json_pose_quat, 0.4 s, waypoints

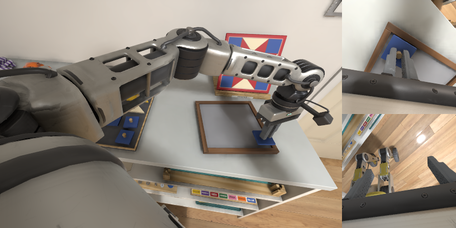R 274 -296 1059, 0 0 -100, 0 -100 0, 110. L 510 -30 863, -8 -12 -99, -83 55 0, 12. Base. Head 39 47. Camera 102 50 1254, 53 43 -74, 63 -78 0
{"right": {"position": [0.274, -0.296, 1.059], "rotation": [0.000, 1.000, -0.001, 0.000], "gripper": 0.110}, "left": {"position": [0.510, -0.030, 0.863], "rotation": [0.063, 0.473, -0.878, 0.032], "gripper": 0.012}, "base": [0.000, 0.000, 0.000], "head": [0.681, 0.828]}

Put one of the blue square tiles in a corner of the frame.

{"left": {"position": [0.515, -0.030, 0.858], "rotation": [0.059, 0.480, -0.875, 0.031], "gripper": 0.000}, "head": [0.680, 0.828]}
